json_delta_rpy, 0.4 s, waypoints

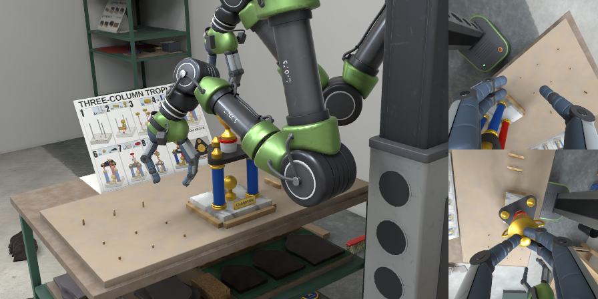R 438 75 346, -8 -2 -100, -96 -25 8, 4, tips 0 -11 145, 12 9 146, -12 11 146. L 345 296 193, 0 0 -100, 71 70 0, 53, tips 0 36 146, 12 -35 147, -12 -34 147. Base. Camera -659 840 638, 78 -54 -32, -58 -82 -4

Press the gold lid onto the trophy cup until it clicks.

{"right": {"position": {"x": -0.3, "y": 0.2, "z": -7.1}, "rotation": {"roll": -0.1, "pitch": 0.3, "yaw": 0.0}, "grip": 0.00, "thumb": {"thumb_x": 0.0, "thumb_y": 12.1, "thumb_z": -6.1}, "index": {"index_x": 0.0, "index_y": -8.9, "index_z": -4.1}, "middle": {"middle_x": 0.0, "middle_y": -10.0, "middle_z": -4.0}}, "left": {"position": {"x": 0.2, "y": 0.0, "z": -0.1}, "thumb": {"thumb_x": 0.0, "thumb_y": 0.5, "thumb_z": 0.0}, "index": {"index_x": 0.0, "index_y": -0.7, "index_z": 0.2}, "middle": {"middle_x": 0.0, "middle_y": -0.1, "middle_z": 0.2}}, "base": {"forward": 0.2, "left": -0.2, "turn_left": 0.0}}
